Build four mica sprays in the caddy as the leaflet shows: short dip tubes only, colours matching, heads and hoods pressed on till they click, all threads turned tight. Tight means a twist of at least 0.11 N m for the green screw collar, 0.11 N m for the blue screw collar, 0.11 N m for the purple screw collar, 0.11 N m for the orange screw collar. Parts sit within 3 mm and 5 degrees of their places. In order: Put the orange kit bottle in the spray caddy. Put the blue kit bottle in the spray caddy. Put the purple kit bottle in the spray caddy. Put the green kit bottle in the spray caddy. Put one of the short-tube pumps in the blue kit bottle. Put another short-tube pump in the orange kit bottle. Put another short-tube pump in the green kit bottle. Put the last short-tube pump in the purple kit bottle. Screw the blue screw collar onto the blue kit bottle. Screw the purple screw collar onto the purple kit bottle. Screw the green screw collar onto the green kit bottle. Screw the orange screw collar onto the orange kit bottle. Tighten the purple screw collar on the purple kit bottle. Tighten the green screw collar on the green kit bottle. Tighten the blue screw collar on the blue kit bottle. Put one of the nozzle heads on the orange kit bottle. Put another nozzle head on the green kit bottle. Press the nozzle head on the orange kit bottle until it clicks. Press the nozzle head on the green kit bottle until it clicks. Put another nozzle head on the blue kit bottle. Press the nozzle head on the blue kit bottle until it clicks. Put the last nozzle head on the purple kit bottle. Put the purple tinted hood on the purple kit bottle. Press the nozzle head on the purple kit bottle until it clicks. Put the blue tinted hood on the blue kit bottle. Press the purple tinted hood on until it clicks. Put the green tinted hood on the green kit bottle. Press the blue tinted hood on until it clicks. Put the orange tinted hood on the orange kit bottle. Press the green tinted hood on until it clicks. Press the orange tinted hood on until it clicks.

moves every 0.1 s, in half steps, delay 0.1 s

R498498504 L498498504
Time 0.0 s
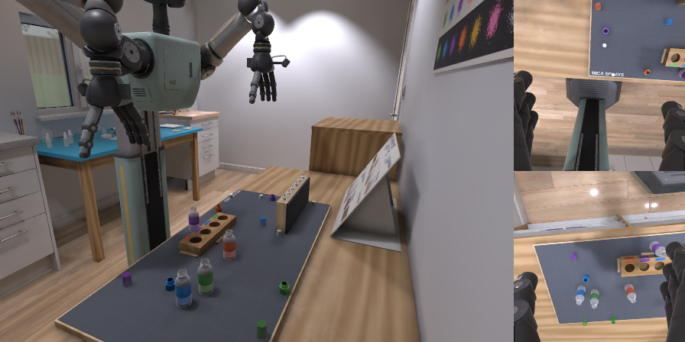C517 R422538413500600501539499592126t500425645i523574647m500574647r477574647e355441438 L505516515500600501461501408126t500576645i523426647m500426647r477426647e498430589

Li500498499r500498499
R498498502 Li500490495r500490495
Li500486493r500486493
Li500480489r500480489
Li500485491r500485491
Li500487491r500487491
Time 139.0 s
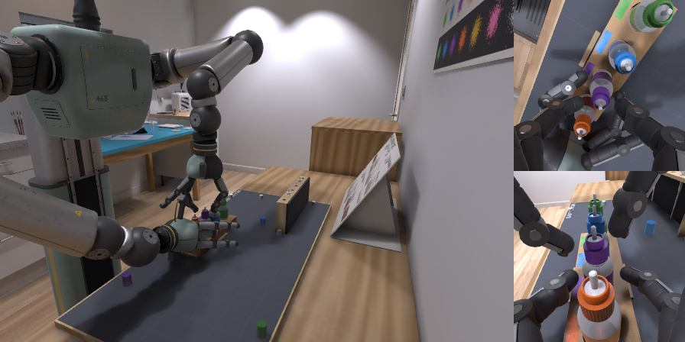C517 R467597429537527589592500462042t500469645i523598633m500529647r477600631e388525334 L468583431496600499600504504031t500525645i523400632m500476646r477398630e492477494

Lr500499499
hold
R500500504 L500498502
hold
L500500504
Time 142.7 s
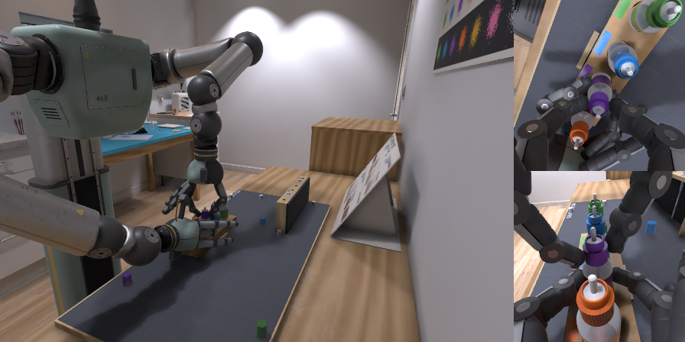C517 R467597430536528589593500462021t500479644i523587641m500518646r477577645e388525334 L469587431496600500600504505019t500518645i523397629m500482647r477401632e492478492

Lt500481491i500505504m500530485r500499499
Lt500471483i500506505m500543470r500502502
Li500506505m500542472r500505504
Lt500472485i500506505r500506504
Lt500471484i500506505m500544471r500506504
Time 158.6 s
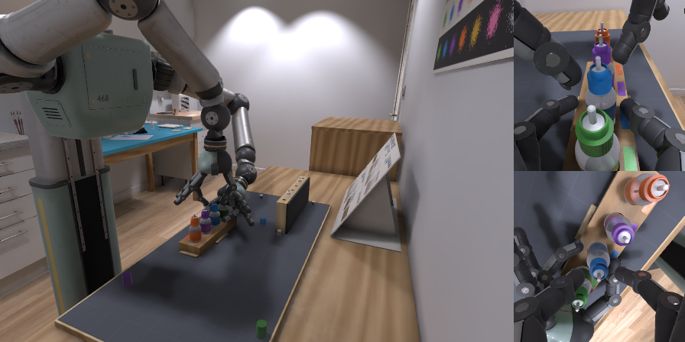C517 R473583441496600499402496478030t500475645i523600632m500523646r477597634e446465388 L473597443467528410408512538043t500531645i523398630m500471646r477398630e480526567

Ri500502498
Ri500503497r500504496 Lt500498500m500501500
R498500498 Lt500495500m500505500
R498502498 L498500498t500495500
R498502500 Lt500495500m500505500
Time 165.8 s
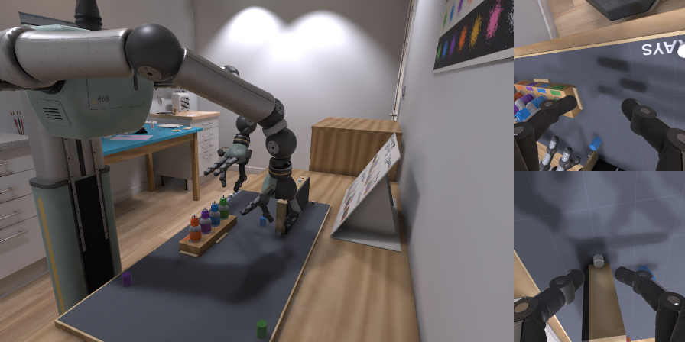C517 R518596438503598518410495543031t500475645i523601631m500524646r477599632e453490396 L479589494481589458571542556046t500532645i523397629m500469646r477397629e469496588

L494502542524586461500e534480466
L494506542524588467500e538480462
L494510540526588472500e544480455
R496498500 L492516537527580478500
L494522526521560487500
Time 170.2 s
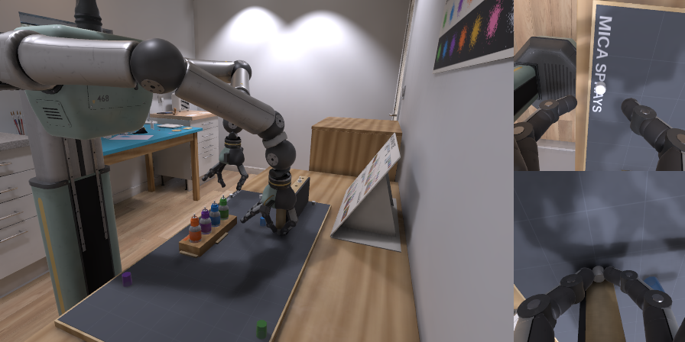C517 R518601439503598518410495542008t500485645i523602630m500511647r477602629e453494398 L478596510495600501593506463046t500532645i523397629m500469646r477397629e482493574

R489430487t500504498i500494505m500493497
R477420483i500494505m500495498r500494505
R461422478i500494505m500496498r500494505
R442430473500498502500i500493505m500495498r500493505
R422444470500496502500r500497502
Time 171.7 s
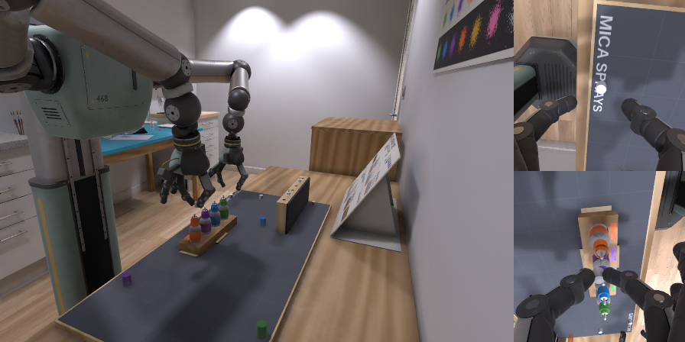C517 R463575418502598518407495537007t500486644i523578645m500511646r477583643e422470350 L478595510495600501593506463046t500532645i523397629m500469646r477397629e482493574

R496502500500500500500i500506498r500502498
R498500500i500507497m500495498
R498498500i500506497r500504498
hold
hold
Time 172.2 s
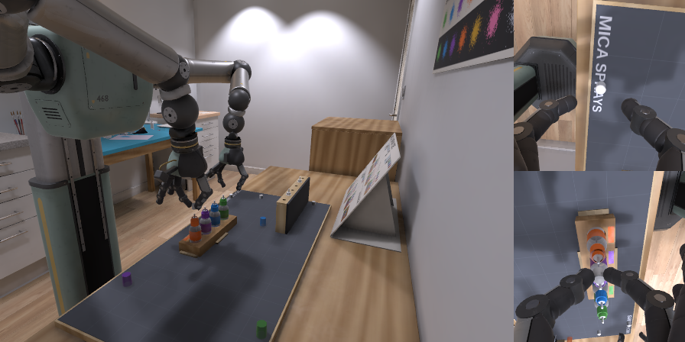C517 R463575418502598518407495537008t500486644i523585642m500512646r477586641e422471350 L478595510495600501593506463046t500532645i523397629m500469646r477397629e482493574

Ri500502498r500502499
hold
R498498500
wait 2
R496510500 L498500500t500498500m500501500
R496522500502500502500 L498502500t500495500m500504500
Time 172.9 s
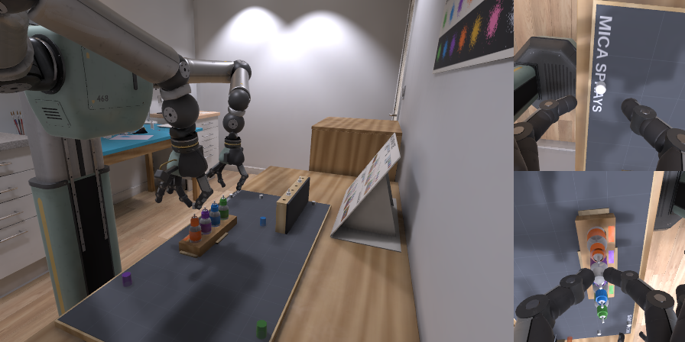C517 R463575418502598518407495537008t500486644i523588640m500512646r477588640e422471350 L478595510495600501593506463046t500532645i523397629m500469646r477397629e482493574

R496526498 L498504500502500500500t500492500m500508500
R498522498 L498506500t500489500m500510500
R498514498 L496508500t500497500m500504500
L496510500500500498500t500488497i500503502m500517495r500504504
Rm500494498 L498510500t500499500i500501500m500501500r500499500
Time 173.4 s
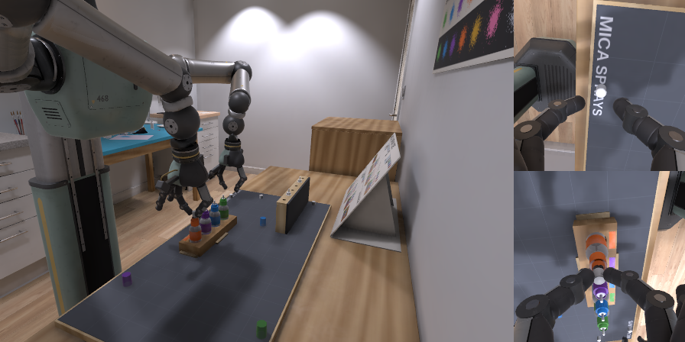C517 R463581418501598519407494537008t500486644i523588640m500511646r477588640e424475350 L478598510495600502593506463025t500523645i523398630m500480645r477398629e482494574

Rt500504499i500499501m500493498r500498501 L498510500t500498500i500499499m500502501
Rt500505498i500496502m500491497r500497501 L498512500t500492498i500500501m500509498r500501500
Rt500506498i500494503m500490497r500496502 L498512500t500501501i500499499m500498502r500499499
Rt500507497i500493504m500489496r500494503 L498510500t500495499i500501501m500506498r500499499
Rt500508497m500488495r500494503 L498508500t500503501i500498498m500494502r500496496
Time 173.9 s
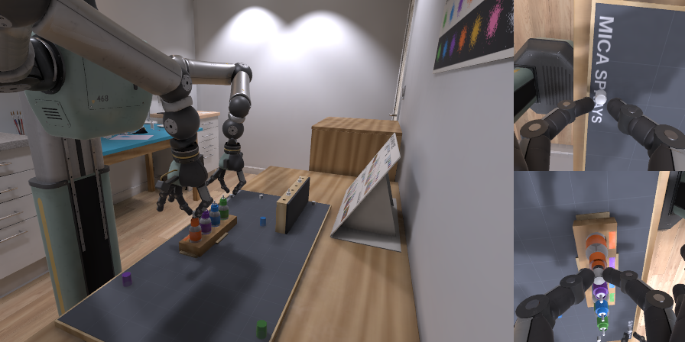C517 R463581418501598519407494537007t500486644i523583642m500511646r477584642e424475350 L478601510495600502593505463015t500518644i523400632m500485645r477400632e483496573

Ri500496502 L498506498
Ri500497501r500496502 L498506498t500503501
L498506500
hold
hold
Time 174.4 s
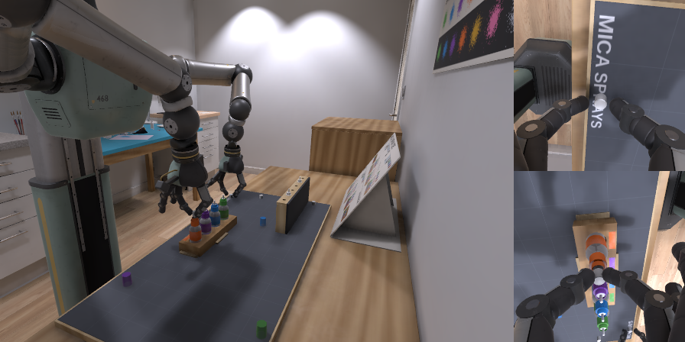C517 R463581418501598519407494537006t500486644i523578645m500510646r477578645e424475350 L478603510495600502593505463020t500520645i523399631m500482646r477401632e483497573

L498498498
Li500498498
hold
Rt500506498m500492497 Lt500499500m500501500r500497497
R498498500t500502499m500497499 L500500500t500495500i500498498m500505500
R498496500t500499500m500501500
R498496500 L498500500i500498498m500505500
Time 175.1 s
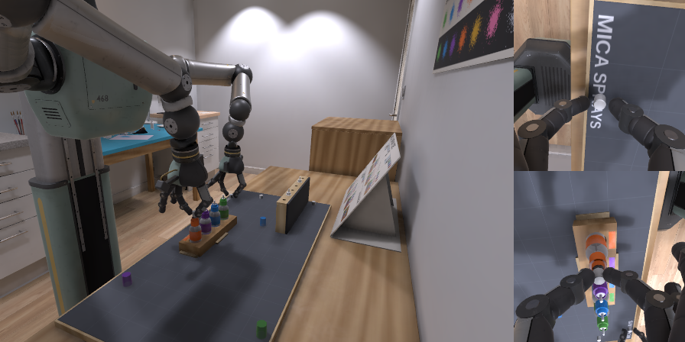C517 R463581418501598519407494537008t500486644i523578645m500512646r477578645e424474350 L478603510495600502593505463015t500517645i523399631m500485646r477401633e483497573

R496496500t500499500 L498500500t500495500m500505500
R496492500t500499500m500500499 L498500500m500505500
R498490498t500497500i500502499m500503500r500502499 Lt500499500m500502499
R498492498t500495500m500505500 Lt500496498i500499499m500507497r500498498
Rt500496500i500503499r500503499 Lt500493497i500503502m500512495r500501501
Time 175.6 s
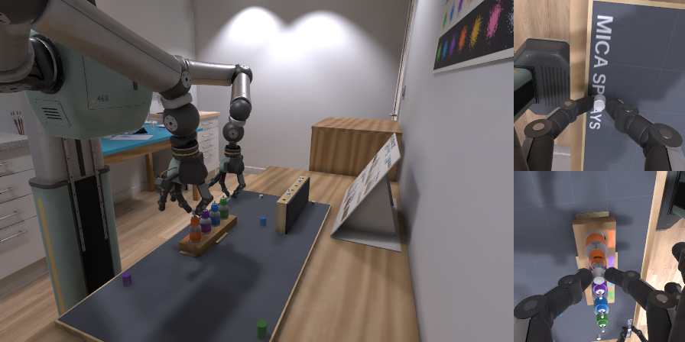C517 R463579418501598519407494537012t500483644i523579644m500514646r477578645e423474350 L478604510495600502593505463010t500515645i523400631m500487647r477401633e483497573

Rt500498500i500512493r500512493 Lt500492496i500506505m500512494r500504503
Ri500516490r500516491 Lt500492497i500507505m500513495r500506504
R498496500498500500500t500501500i500520486m500499500r500521486 Lt500492497i500505503r500506504
R500484504492500506500t500504500m500496500e522480529 Li500504502r500507504
R502476508485498513500e537466548 Li500506504r500507504
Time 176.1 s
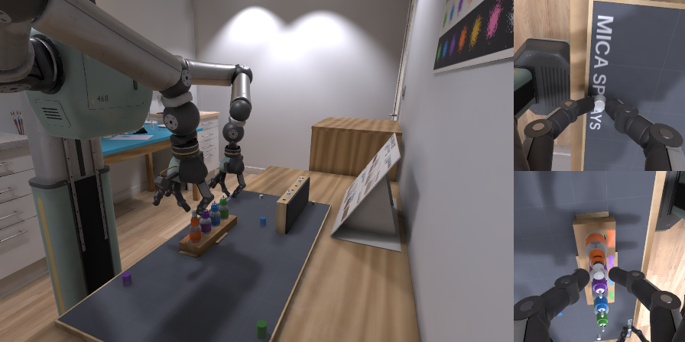C517 R462579418501598518408494538018t500481645i523597633m500517646r477598633e423473350 L478604510495600502593505463008t500514644i523409638m500488646r477408638e483497573

R503482510481498515500t500504500i500503498m500496500e545472559 L498500500i500507504r500507504
R500494506483498515500t500504500m500495500 Li500507504r500507504
R500500502488498509500t500504500 Lr500507504
R498502498t500504500m500495500 Li500504502r500506503
R496502498t500504500m500495500
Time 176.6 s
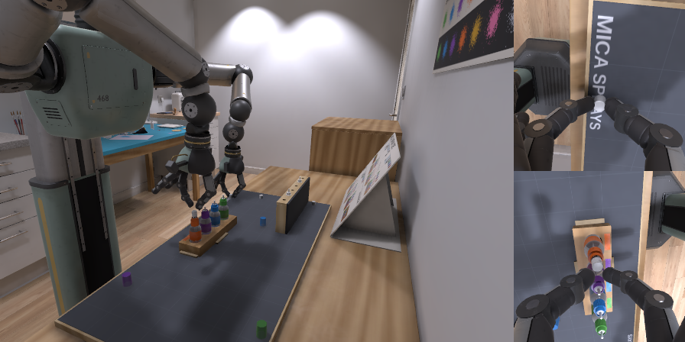C517 R463576420490599504408489537006t500487644i523603629m500510646r477601630e433467362 L478604510495600502593505463008t500514644i523417643m500488646r477419644e483497572

R496502498t500504500m500495500 Li500504502r500503501
R498502500t500504500m500496500
R498502500t500504500m500497500
R498504500t500504500
R496506498t500506497i500498501m500489495r500500499
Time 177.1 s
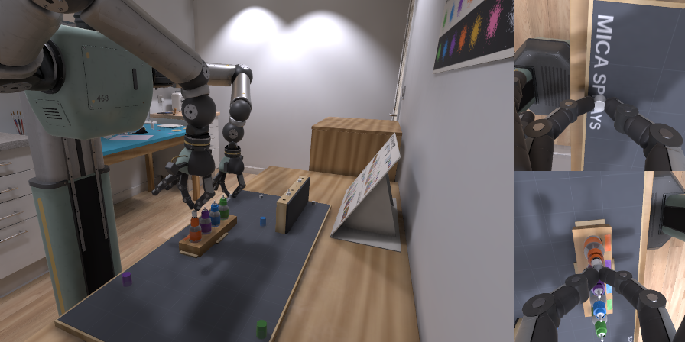C517 R463577420490599504408489537000t500491645i523602629m500506647r477601630e433468363 L478604510495600502593505463008t500514644i523421645m500488646r477423645e483497572

R496506498t500508496i500494505m500485493r500495504
R498508498t500503499i500494505m500493497r500492506
R498510498t500505498i500494504m500490496r500497502
R496514498i500494504m500488495r500502498
R496520498t500506497i500496503m500487494
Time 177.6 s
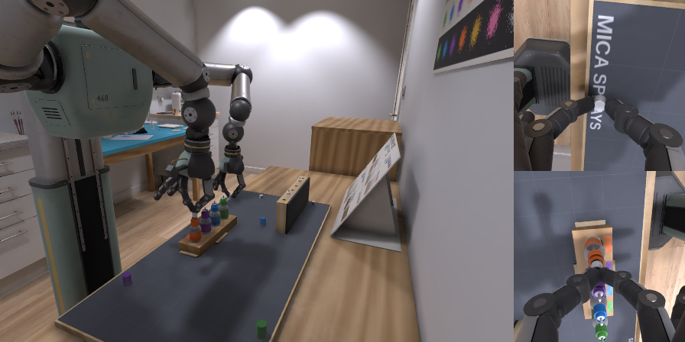C517 R463578419490599504408489537000t500492644i523595635m500505647r477591639e433469362 L478604510495600502593505463008t500514644i523421645m500488646r477423645e483497572

R496524496t500507497m500486494
R494526496t500508497m500485493
R494524496t500509496i500499501m500483492
R494514496i500498501m500482491r500505496
R494502496t500510496m500481491
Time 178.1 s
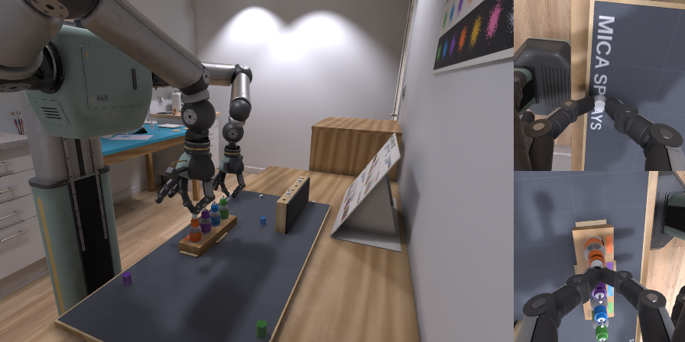C517 R463579420491599504408490537000t500492644i523592637m500506646r477591638e434470362 L478604510495600502593505463008t500514644i523421645m500488646r477423645e483497572

R496496498t500511495i500498501m500480490r500504497
R496492500t500512495i500499501m500479489
R496494500t500513494i500498501m500478488r500503498
Ri500498502m500477487
Rt500514493i500497502m500475486r500501499
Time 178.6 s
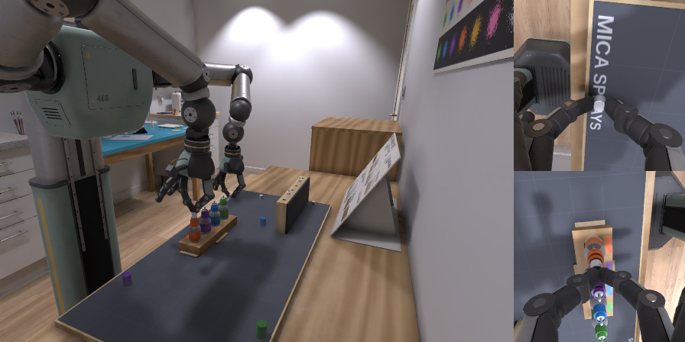C517 R463578419490599504408489537000t500492644i523589639m500505647r477593637e433469362 L478604510495600502593505463008t500514644i523421645m500488646r477423645e483497572

Rt500515492m500474485
Ri500498501 L498498498
R498496498t500508495i500503498m500484490r500502498 L498488498
Rt500495499i500510493m500502497r500506495 L498478494
Rt500486501i500514490m500515500r500508493 L497472474
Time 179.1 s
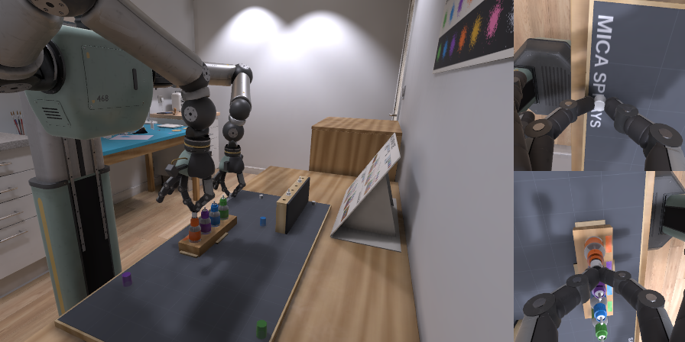C517 R463578419490599504408489537000t500492644i523589640m500505646r477594636e433469362 L478602510495600502593505463008t500514644i523421645m500488646r477423645e483497573

R496496500t500486501m500517501r500507494 L497470452
Ri500507494 L496466436e538478434
R498494498 L496462426
R496478496 L496458424
R489464491e486474497 L496458424
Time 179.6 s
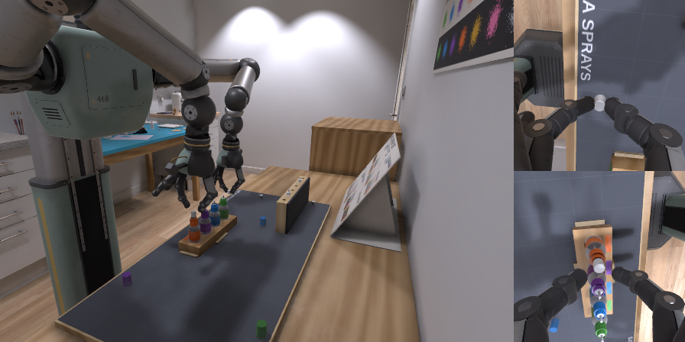C517 R463576419490599504408489537025t500478645i523602630m500521647r477602629e433469362 L478593495495600502593505463008t500514644i523421645m500488646r477423645e490492560

R470472468 L496458422
R449492441500500498500 L496458422e521454419
R438522425498500496500 L496458422e513448417
R435546422498502496500 L496460422500502500500e508462423
R436558424498502496500 L496462424e504468428
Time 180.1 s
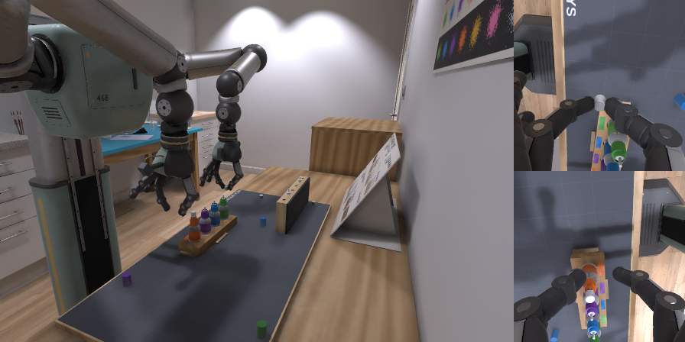C517 R452575406492600503408491537026t500477645i523602629m500521647r477602629e422465352 L477582474496600503593505462008t500514644i523421645m500488646r477423645e497481538

R436560426498500496500e434552436 L498462428e498456426
R436560428498500496500e422578430 L498470434e494462430
R440556431498500496500e416578437 L497478442
R455542447e436554462 L498490458
R472526466e457532478 L499502476
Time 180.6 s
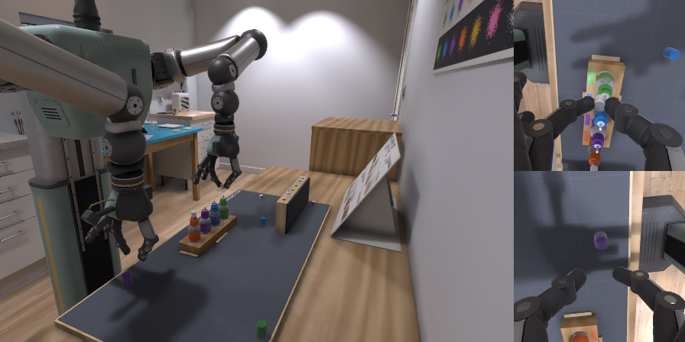C517 R435592385495600503407494537026t500477645i523602629m500521647r477602629e399484333 L477574454496600503592505462008t500514644i523421645m500488646r477423645e496472518

R485512485 L500506494
hold
hold
L498498502
hold
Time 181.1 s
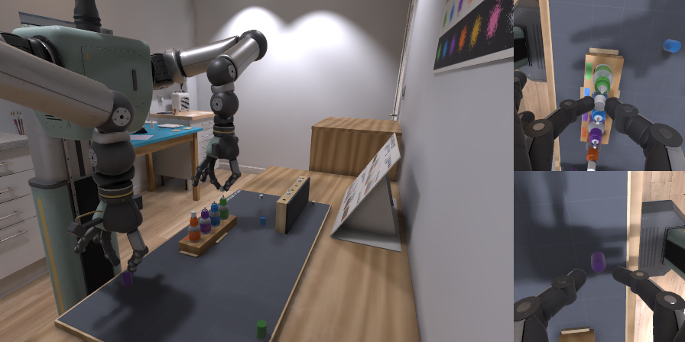C517 R433594383495600502407495537026t500477645i523602629m500521647r477602629e396486331 L477575453495600502592505462008t500514644i523421645m500488646r477423645e496473516

hold
R500500504 L500500504
hold
hold
hold
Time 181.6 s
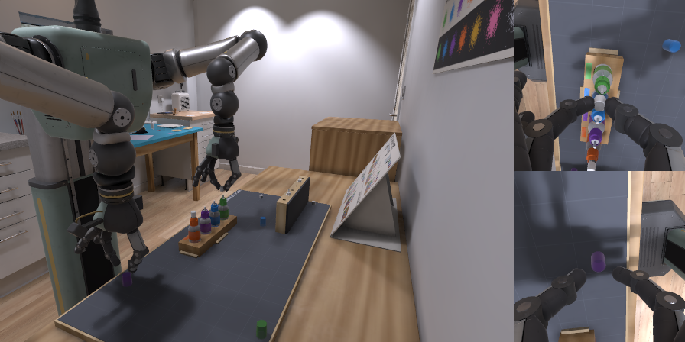C517 R433594383495600502407495538026t500477645i523602629m500521647r477602629e396486331 L477575453496600502592505462008t500514644i523421645m500488646r477423645e496473517

hold
L500508504
L502518504
R500498502 L502524504
L500522502
L498512502
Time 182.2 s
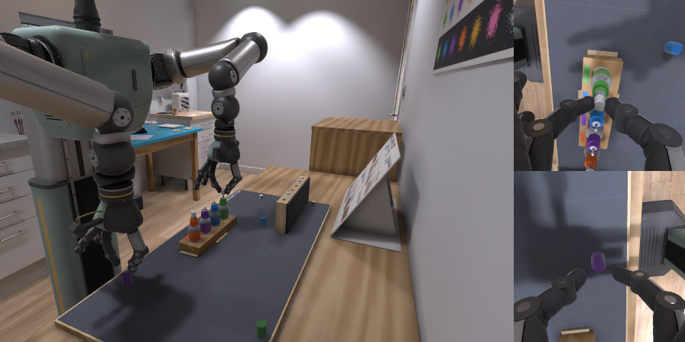C517 R433594383495600502407495538026t500477645i523602629m500521647r477602629e396486331 L478580454495600503592505462008t500514644i523421645m500488646r477423645e497476516

hold
hold
L498498502t500496499m500507498
Lt500499500m500501500
L498496502t500501500m500499500
hold
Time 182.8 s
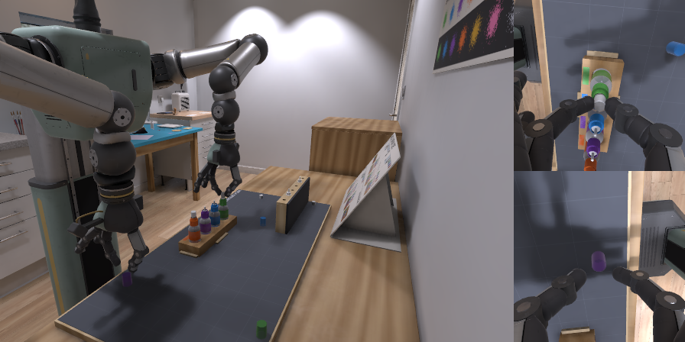C517 R433594383495600502407495538026t500477645i523602629m500521647r477602629e396486331 L478580454496600502592505462009t500514645i523421645m500488647r477423645e497476516

L498494502t500501499m500499499
L498490502t500501500
Lt500504500m500496500
L500496502m500497500
Li500496498m500497500r500495498
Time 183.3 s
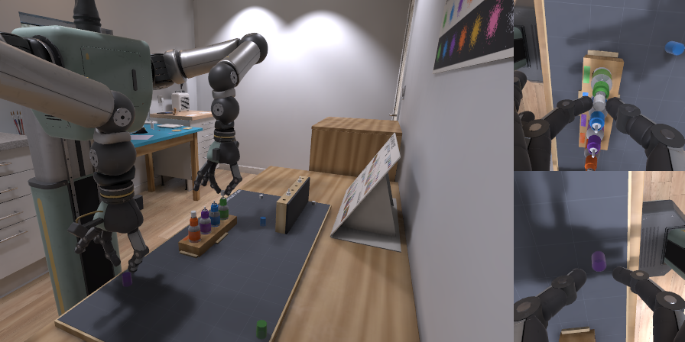C517 R433594383495600502407495538026t500477645i523602629m500521647r477602629e396486331 L478579454496600502592505462014t500516645i523421645m500485646r477423645e497475516

Li500486492r500487493
L498498502500500502500t500498500i500477484m500502500r500476484
L498488500500500504500t500495500m500504500
L498478500500500508500
L498482502503500510500t500495500i500495496m500505500
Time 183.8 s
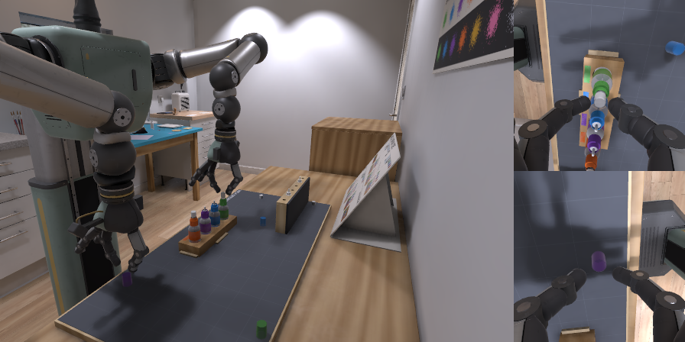C517 R433594383495600502407495538026t500477645i523602629m500521647r477602629e396486331 L478578453494600503592507462016t500517645i523403633m500484646r477403633e497475517

L500496502502500508500t500495500m500505500
L500502502502500504500t500495500m500505500
L498502502t500495500m500505500r500499500
L498502502t500495500m500505500
L498502502t500495500m500505500
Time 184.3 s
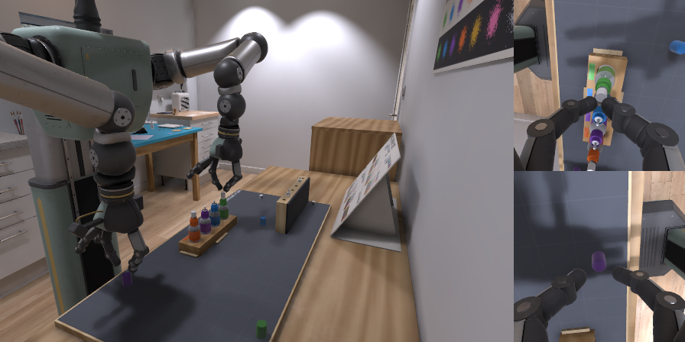C517 R433594383495600502407495538026t500477645i523602629m500521647r477602629e396486331 L478576453488599504592512462001t500510645i523397629m500491647r477397628e497475517

L498504502t500497499m500505498r500501501
L498506502t500489495i500504504m500517491r500503503
L500508504t500494497i500506505m500510495r500508506
L500508504t500497499i500506505m500505498r500508506
L498510504t500489495i500506505m500518492
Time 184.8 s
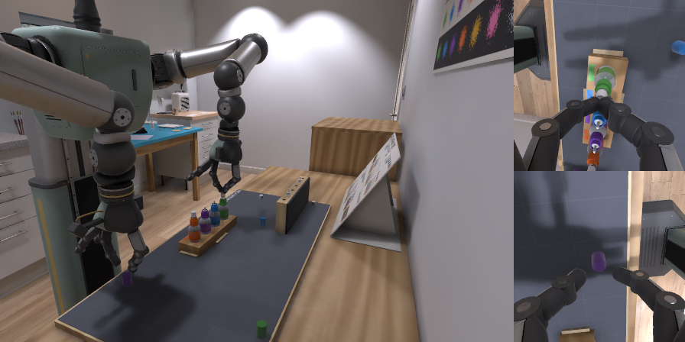C517 R433594383495600502407495538026t500477645i523602629m500521647r477602629e396486331 L478578453488599504592512462000t500507644i523400631m500494646r477400632e497476517

L498514504t500480489i500506505m500530481r500507505
L500520504t500476485i500507505m500536475r500507504
L500524504t500477486i500505503r500507504
L498528506i500503502r500507504
Li500505503m500535477r500506503
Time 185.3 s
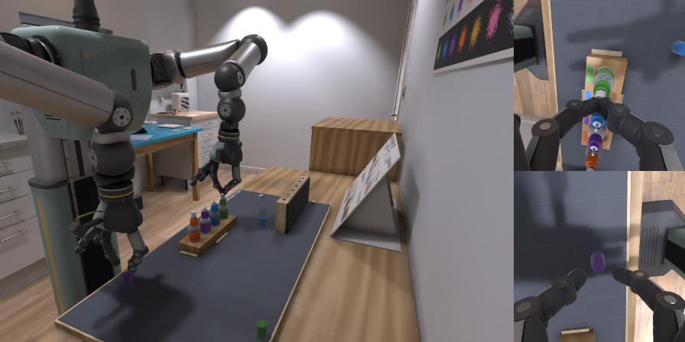C517 R433594383495600502407495538026t500477645i523602629m500521647r477602629e396486331 L478579453489599504592512462000t500505643i523410639m500495645r477412640e497477516

L496516506i500507504r500505503
L498506506i500505503r500505503
L498500506i500504502r500504503
L498496504i500504502r500505502e500492498
L496496504
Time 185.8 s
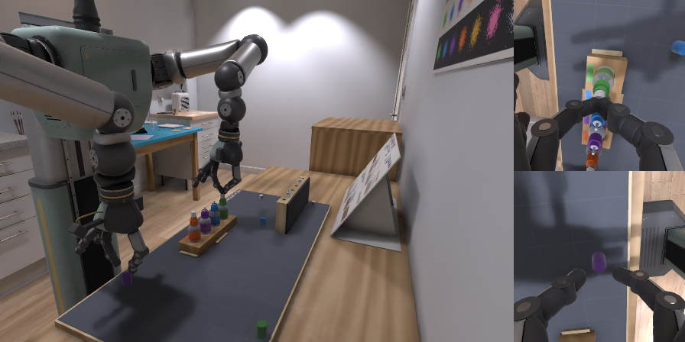C517 R434594383495600502407494538026t500477645i523602629m500521647r477602629e397486331 L478578453488599504592513462000t500505643i523416643m500494645r477419644e497476516

Li500503501r500502501
Li500502501
Lt500481490i500502501m500531481r500499500
Lt500484491i500501500m500528483r500499499
L500498502t500490494i500495497m500519489r500493496
L498496502t500504499i500486492m500501497r500484491
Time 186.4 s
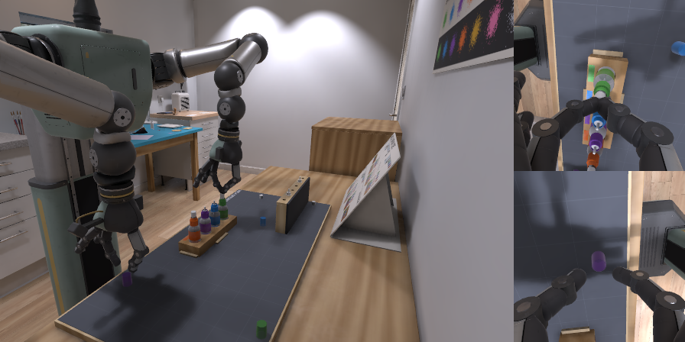C517 R433594383495600502407495537026t500477645i523602629m500521647r477602629e397486331 L478578454488599505592512462000t500506644i523421645m500495646r477422645e497475516

L498496502t500513501i500480488m500488501r500482489
L498496502t500513501i500487491m500487501
Li500489491r500489491
L500494502t500506501
L500478504
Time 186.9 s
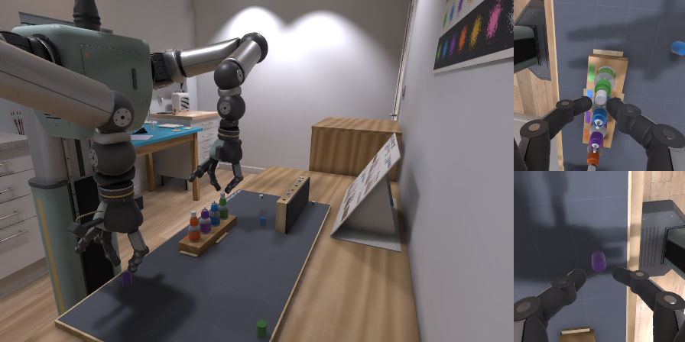C517 R433594383495600502407495538026t500477645i523602629m500521647r477602629e397486331 L478577454488599505592512462018t500518645i523401632m500483646r477401632e497475517

L505462512
L519468543
L534484574498500498500
L545512594498500496500e495506590
L550536599500500496500e493514585
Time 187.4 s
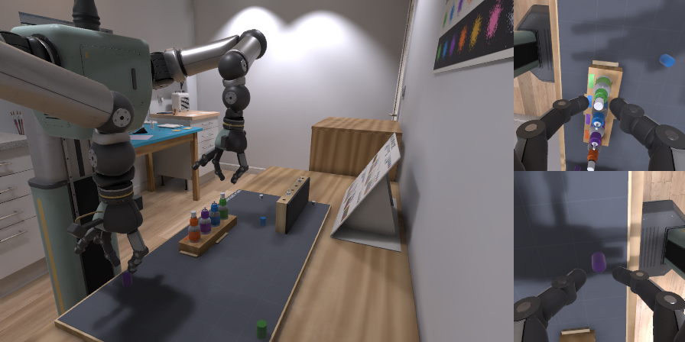C517 R433594383495600502407495538026t500477645i523602629m500521647r477602629e396486331 L483571464490599503592511462021t500520645i523398629m500482646r477398629e495472533

L550548597500500496500
L548552597498500496500
L548554599500500496500
L548554599500500496500
L546550596500498496500e476526569
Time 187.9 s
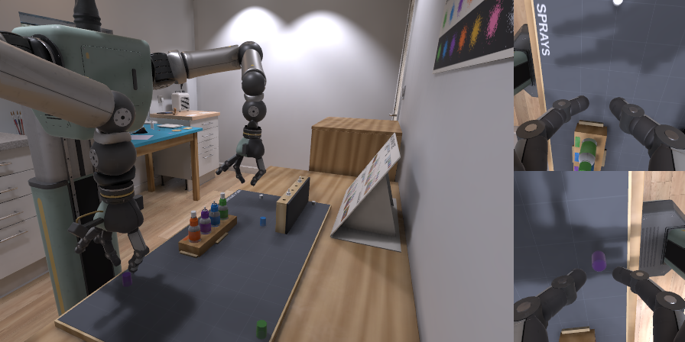C517 R433594383495600502407495538026t500477645i523602629m500521647r477602629e396486331 L497585491492600502592508462021t500520645i523398629m500482646r477398629e491481556

L543546588500498494500e475528560
L534536568e481536545
L521524545500500498500
L509510522
L502502506
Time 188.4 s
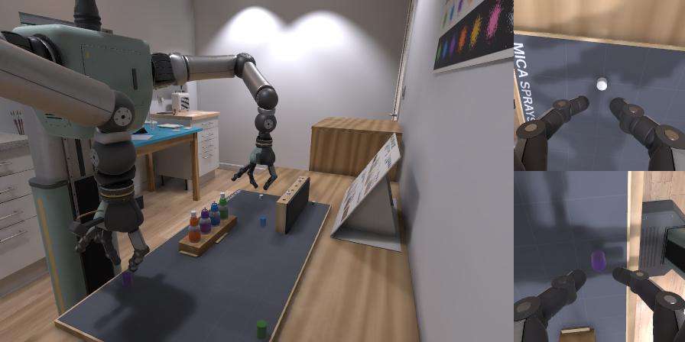C517 R434594383495600502407495538026t500477645i523602629m500521647r477602629e397486331 L506595509495600502593506463021t500520645i523398629m500482646r477398629e486487567

hold
hold
hold
hold
L498498498
hold
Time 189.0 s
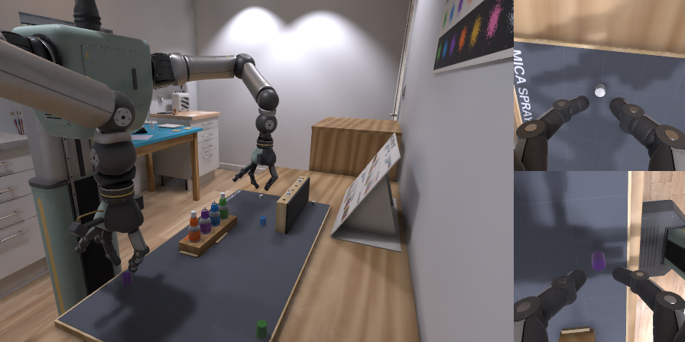C517 R433594383495600502407495538026t500477645i523602629m500521647r477602629e397486331 L507596510495600502593505463021t500520645i523398629m500482646r477398629e486487568

hold
hold
L496514498
L494530498500500498500e506524494
L496536500e504534498
L498532502
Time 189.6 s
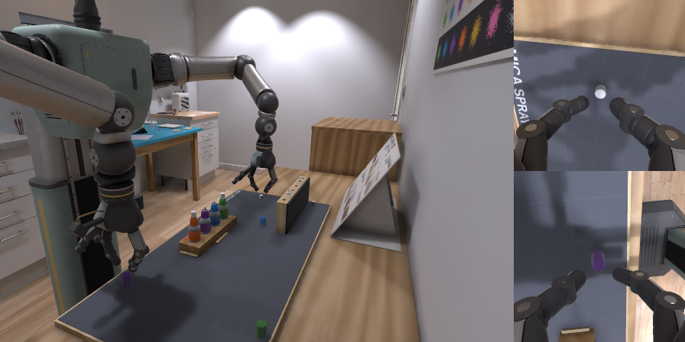C517 R433594383495600502407495538026t500477645i523602629m500521647r477602629e397485331 L506599509495600502593505463021t500520645i523398629m500482646r477398629e487489567

L498518500
hold
hold
hold
Lt500496500m500503500
L498500502t500495500m500504500
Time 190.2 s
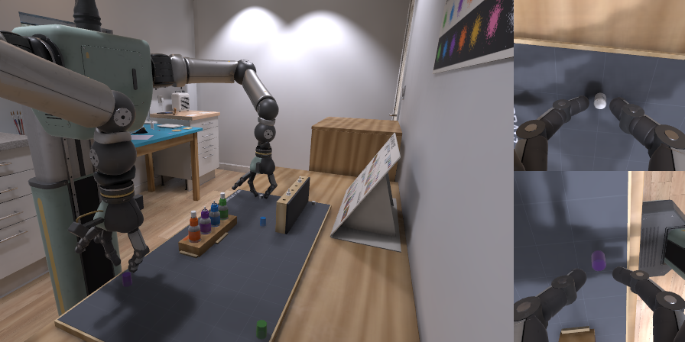C517 R433594383495600502407495538026t500477645i523602629m500521647r477602629e397486331 L506603509496600502593505463021t500520645i523398629m500482646r477398629e487493567

Lt500495500m500504500
Lt500495500m500505500
Lt500495500m500505500
Lt500495500m500505500
Lt500498499m500504499
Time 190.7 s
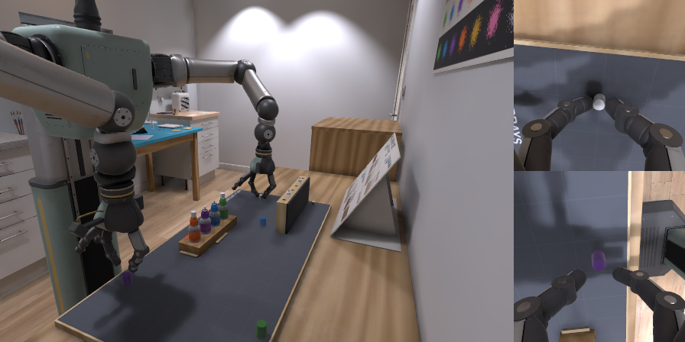C517 R433594383495600502407495538026t500477645i523602629m500521647r477602629e397486331 L506604510496600502593505463010t500514645i523398629m500486647r477398629e487493567

Lt500495497i500503503m500508496r500501502
Lt500492496i500505504m500513494r500504504
Li500506505r500506505
Lt500491497i500506505m500513495r500506505
L500500500i500506505r500506505
